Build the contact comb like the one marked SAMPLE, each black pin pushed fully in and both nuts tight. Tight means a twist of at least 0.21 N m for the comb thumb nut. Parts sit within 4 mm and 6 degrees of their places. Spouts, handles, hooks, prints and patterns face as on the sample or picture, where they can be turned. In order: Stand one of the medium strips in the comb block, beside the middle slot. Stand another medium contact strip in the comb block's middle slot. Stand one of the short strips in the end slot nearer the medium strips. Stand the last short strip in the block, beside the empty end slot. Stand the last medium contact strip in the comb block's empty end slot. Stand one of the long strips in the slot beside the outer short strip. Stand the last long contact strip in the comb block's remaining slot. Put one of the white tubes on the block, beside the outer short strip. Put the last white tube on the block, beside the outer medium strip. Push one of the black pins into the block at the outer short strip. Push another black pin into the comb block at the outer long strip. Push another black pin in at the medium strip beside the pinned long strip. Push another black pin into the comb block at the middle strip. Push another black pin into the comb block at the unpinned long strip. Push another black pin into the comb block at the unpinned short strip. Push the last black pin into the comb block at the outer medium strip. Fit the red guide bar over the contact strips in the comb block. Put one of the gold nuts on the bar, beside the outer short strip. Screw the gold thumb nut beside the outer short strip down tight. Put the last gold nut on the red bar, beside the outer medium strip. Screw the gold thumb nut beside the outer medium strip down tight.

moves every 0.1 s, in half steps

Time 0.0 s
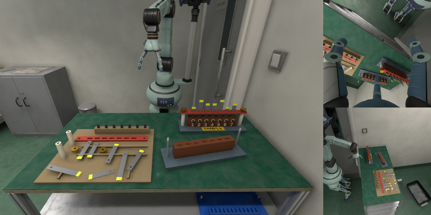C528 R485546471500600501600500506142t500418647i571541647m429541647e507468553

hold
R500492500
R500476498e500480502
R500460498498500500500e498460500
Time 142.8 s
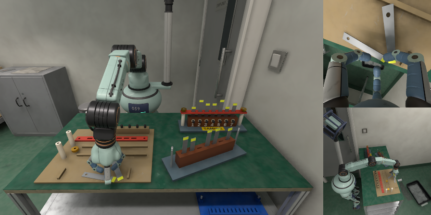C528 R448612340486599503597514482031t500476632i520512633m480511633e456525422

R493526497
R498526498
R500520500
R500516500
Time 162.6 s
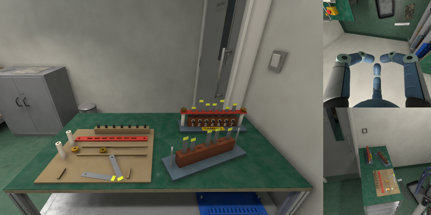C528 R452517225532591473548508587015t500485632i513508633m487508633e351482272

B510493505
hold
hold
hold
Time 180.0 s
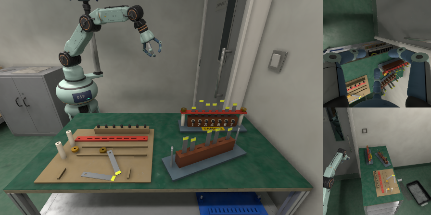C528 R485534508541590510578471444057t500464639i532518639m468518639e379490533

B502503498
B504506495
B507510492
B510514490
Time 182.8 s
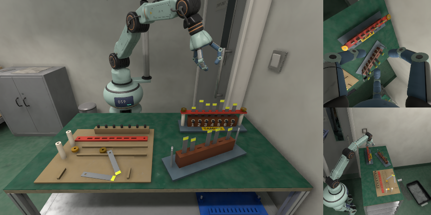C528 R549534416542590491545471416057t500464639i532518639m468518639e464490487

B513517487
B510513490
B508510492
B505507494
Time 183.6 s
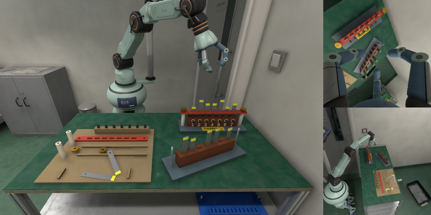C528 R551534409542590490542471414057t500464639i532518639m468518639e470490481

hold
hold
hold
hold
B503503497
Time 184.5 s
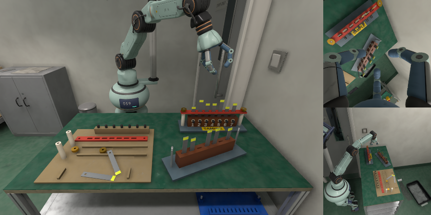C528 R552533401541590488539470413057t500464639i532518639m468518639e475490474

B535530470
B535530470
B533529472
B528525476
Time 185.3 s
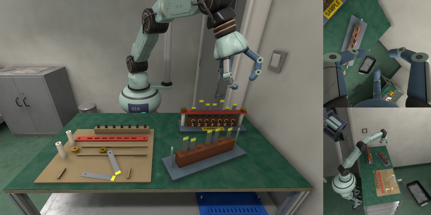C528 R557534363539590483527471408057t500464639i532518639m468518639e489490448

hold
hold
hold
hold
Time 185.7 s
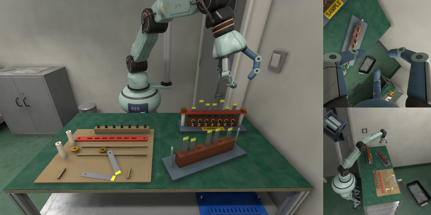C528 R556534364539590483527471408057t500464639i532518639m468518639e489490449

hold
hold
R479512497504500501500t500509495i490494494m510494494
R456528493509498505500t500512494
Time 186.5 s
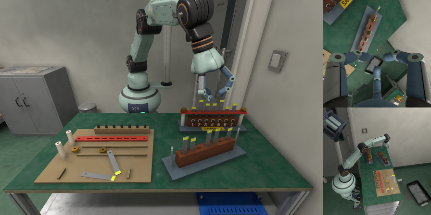C528 R536547361532594495532484406032t500475633i521512633m479512633e482491445

R409562489516496512500t500492502i497498498m503499498
R409562487514496512500t500501500i500500499m501500500
R407560489514496512500i501500500
R409562489512496512500i501501501m499501501
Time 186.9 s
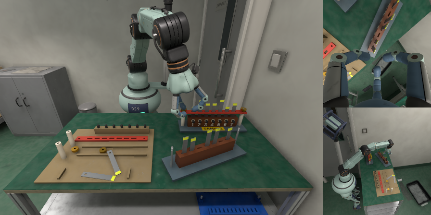C528 R518559359526597505535496406031t500474633i520511632m480511632e476496439

R411560488510496512500t500502499m499500500
R409560491510494512500
R409560491510494512500
R409560489508494513500
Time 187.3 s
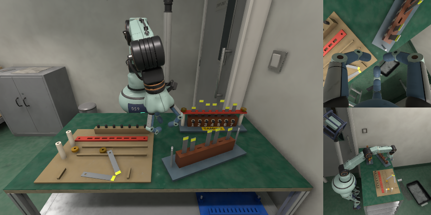C528 R495574357516598515539508408031t500476633i520512633m480511632e470502433

R409562489506494513500
R411560490506492513500
R413560490506492513500
R411562490504492512500
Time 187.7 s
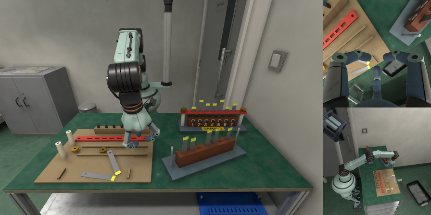C528 R476587355506598520543516411031t500476633i520512633m480511632e464510428

R411562490504490512500
R412562492504488512500
R417562491502488510500
R424560492500488510500
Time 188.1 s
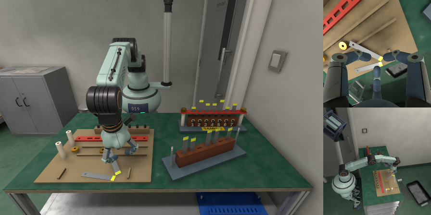C528 R456601353497597522549521415031t500476633i520512633m480511632e457519423

R446556495499490508500
R469550497
R488528500500498502500
R498510500
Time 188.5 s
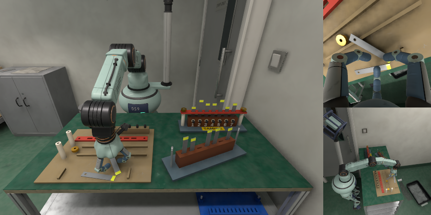C528 R450609352493597522552523417031t500476633i520512633m480511632e454524422

R502500500
hold
R500502500
R504510501
R509518505
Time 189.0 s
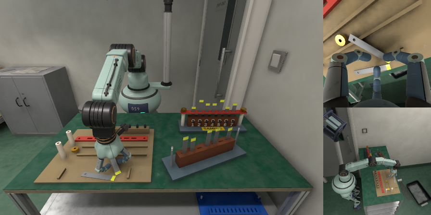C528 R450610352493597522552522417031t500476633i520512633m480511632e455525421

R507524503500500502500
R502526502
R500522500
R500516500
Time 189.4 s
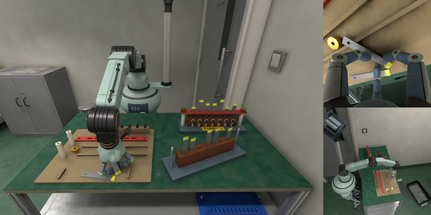C528 R451616353492597522551523417031t500476633i520512633m480511632e455527421

hold
R500502500
Rt500505500i496497500m504498500
hold
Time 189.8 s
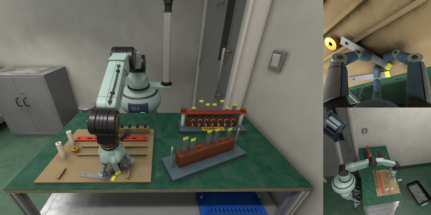C528 R451617353492597522551523417030t500477633i520511633m480511632e455527421

Ri496497500m504498500
Rt500504500i496498500m504498500
Rm504498500
Rt500499499i498499498m502499499
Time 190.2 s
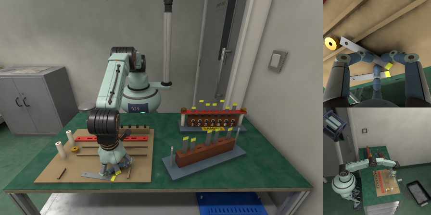C528 R451616353492597522551523417020t500483633i516509634m483509633e455527421

R500500500t500500498i495498496m504498497
Ri494498496m505498496
hold
hold
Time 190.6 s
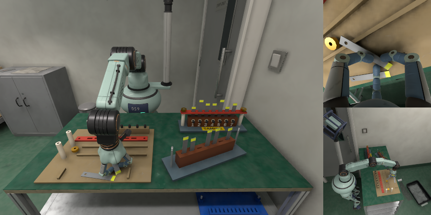C528 R451617353492597522551523417020t500483631i516508632m483508632e455527421

hold
hold
hold
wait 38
R500494500
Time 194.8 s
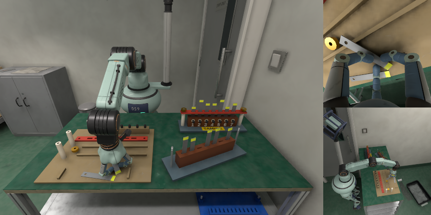C528 R451616353492597522551523417020t500483631i516508632m483508632e455527421

R500486500
R498476502
R497470505
R495464509
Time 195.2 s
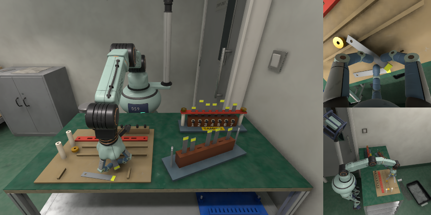C528 R451611353492597522551523417020t500483631i516508632m483508632e455524422

R492458513
R489456518
R487456520
R486460523
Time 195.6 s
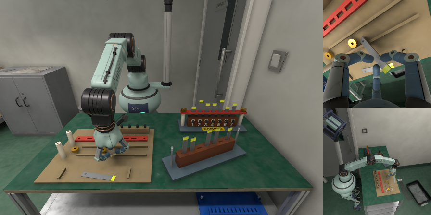C528 R448601357492597522551523417020t500483631i516508632m483507632e454514425

R484466525
R486472523
R489480518
R494488511
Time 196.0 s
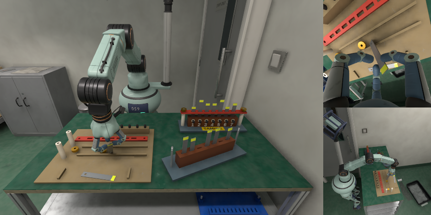C528 R446596362492597522551523417020t500483631i516508632m483507632e453506429

hold
hold
hold
hold
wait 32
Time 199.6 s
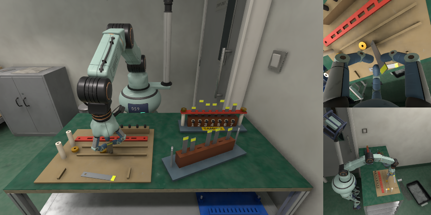C528 R445596362492597522551523417020t500483631i516508632m483507632e453505430

R513484492498502500500t500501500
R530468483496502501500i494498497
R554466473492502503500
R575474465488502502500
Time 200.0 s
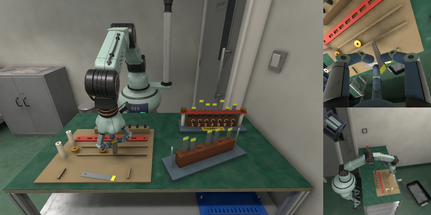C528 R454590358491598518550520416019t500484631i516507632m483508632e456505430

R589476463480500499500i494499497m506499497
R593476464475498498500
R596474468471496495500
R598476467470494493500
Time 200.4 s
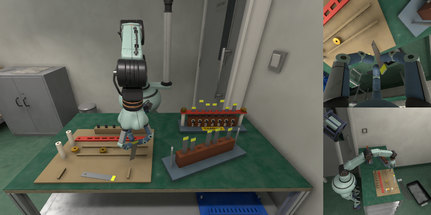C528 R475585349493600499552502414019t500484631i516507632m483508632e465502432

R598476467469494495500
R596480470469496495500
R599480473470496493500
R600480481475496494500
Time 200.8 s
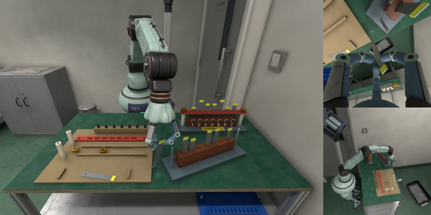C528 R497581343497597477554482418019t500484631i516506632m483507632e474498437

R601480495481496493500
R599478512488496490500
R594476529496496487500
R588478544502496486500
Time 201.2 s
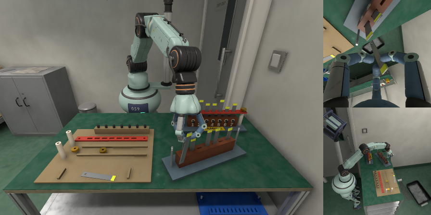C528 R518576346506595470555472421019t500484631i516506632m483507632e481495441

R588480552504498485500
R588484552503500483500
R591492546501502482500
R594500539497506480500
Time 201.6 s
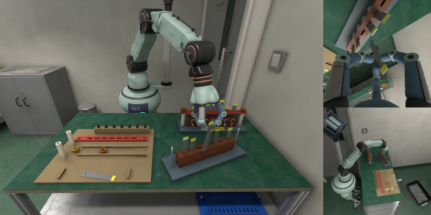C528 R539573357517594471550466420019t500484631i516506632m483507632e486491447

R597504535493508481500
R596504541493510483500
R576500556497514492500
R554496570500516500500
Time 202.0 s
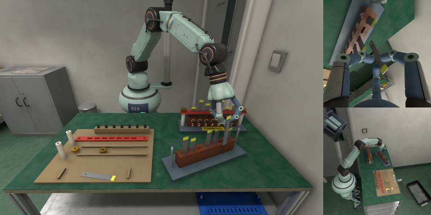C528 R557574367522591465539459418019t500484631i516506632m483507632e493489453

R526506561501514506500
R503518542502508510500
R497516521503504506500
hold
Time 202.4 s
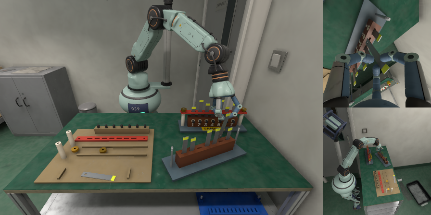C528 R559576375516592465536461415019t500484631i516506632m483507632e496486457

hold
hold
hold
hold
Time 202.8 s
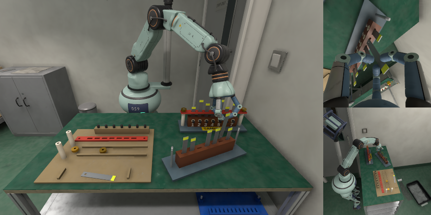C528 R559576375516592465536462415019t500484631i516506632m483507632e496486457

hold
hold
hold
hold
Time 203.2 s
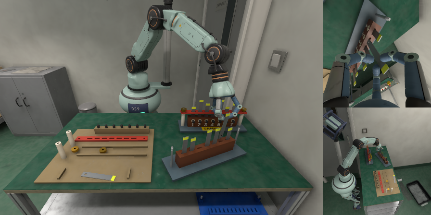C528 R559576375516592465536462415019t500484631i516506632m483507632e496486457

hold
hold
hold
hold
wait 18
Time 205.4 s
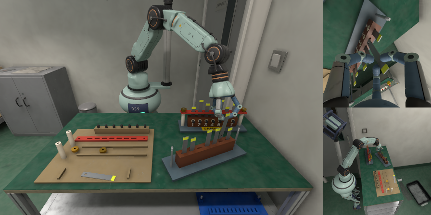C528 R559576375516592465536462415019t500484631i516506632m483507632e496486457

hold
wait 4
R500504502496506501500
R501506504491512497500
R501506504489516496500
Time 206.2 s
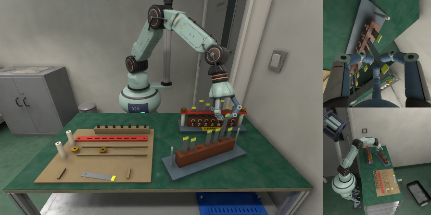C528 R559577375515591460530458415019t500484631i516506632m483507632e496486458

R500506502491514497500
R502504500496508499500
hold
hold
hold
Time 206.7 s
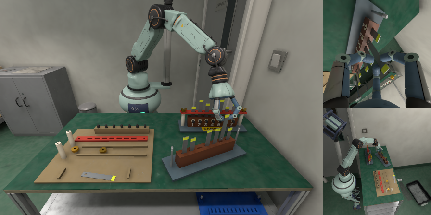C528 R559578375513589457525455414019t500484631i516506632m483507632e497485459

R500500502498500498500
R500500500496498499500
R500502500496498499500
R500506500
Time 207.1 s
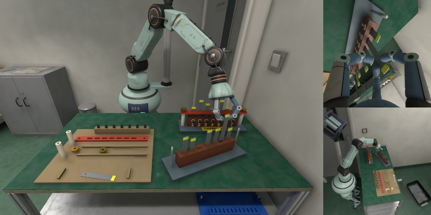C528 R559578375514588455526453416019t500484631i516506632m483507632e496485460

R500510500
R500510500
R500498500
hold
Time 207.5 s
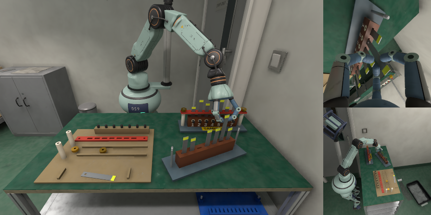C528 R559579375514588455525453416019t500484631i516506632m483508632e497485459

hold
R500500500
hold
hold
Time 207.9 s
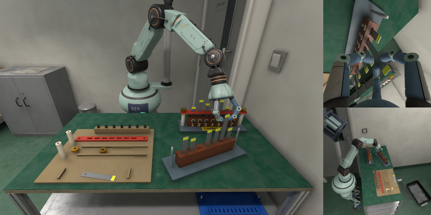C528 R559579375514588455525453416019t500484631i516506632m483508632e497485460

hold
R500498500
R500494500
hold
hold
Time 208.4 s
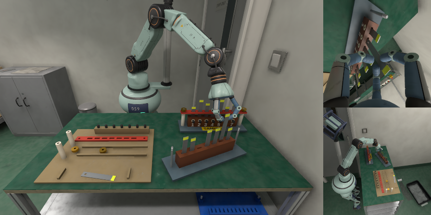C528 R559578375514588455525453416019t500484631i516506632m483508632e496485460

hold
R500502500498500500500
R500502500496500499500
R500504502496500499500
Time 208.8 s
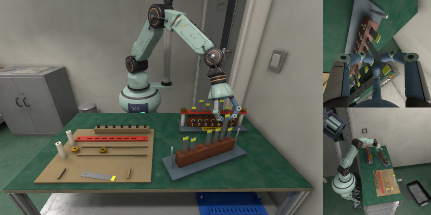C528 R559578375515587453525451417019t500484631i516506632m483508632e496485460

R498506502
R500510500
R500512498
R500510500
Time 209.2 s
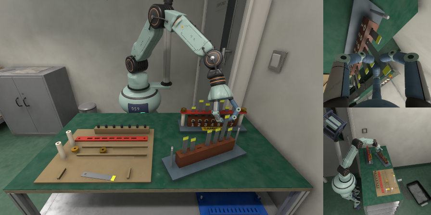C528 R559580375515587452525450417019t500484631i516506632m483508632e497485460

R498512500
R500512500
R500498500
hold
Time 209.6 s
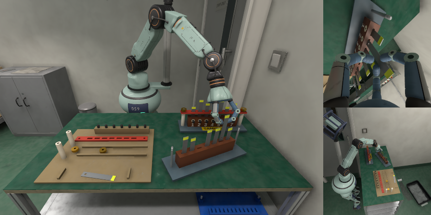C528 R559581375515587453525450417019t500484631i516506632m483508632e497485459

hold
hold
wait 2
R500494500
R500490500
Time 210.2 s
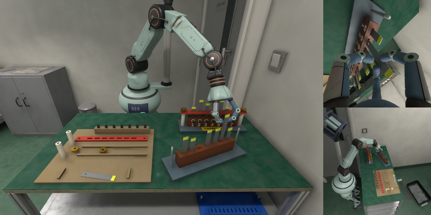C528 R559580375515587453525450417019t500484631i516506632m483508632e497485460

hold
hold
hold
R500500500498500498500
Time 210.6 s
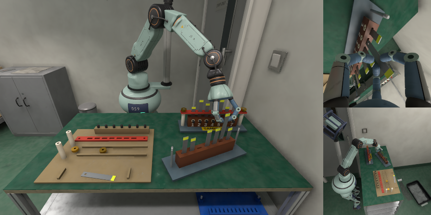C528 R559580375515587453525450417019t500484631i516506632m483508632e497485460

R500502500493500497500
R500504500493500497500
R500506502
R500508500
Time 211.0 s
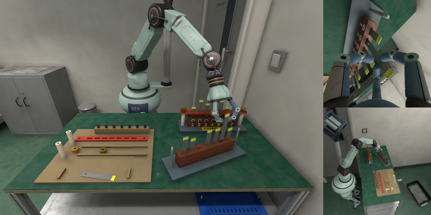C528 R559580375516585449524447419019t500484631i516506632m483508632e496484460

R500508500
R500508500
R500508500
R500508500
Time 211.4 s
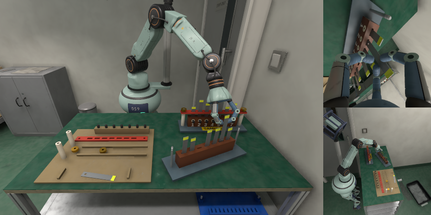C528 R559582375516585449524447419019t500484631i516506632m483508632e497485460

R500508500
R500508500
R500508500
R500510500
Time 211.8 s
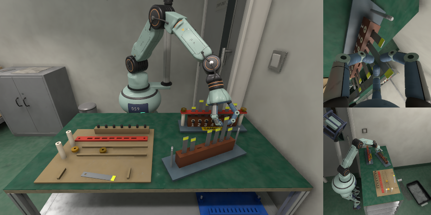C528 R559584375516585449524447419019t500484631i516506632m483508632e497486459

R500510500
R500506500
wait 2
Ri495500497m505499497
Rt500498501i498502499m502501499
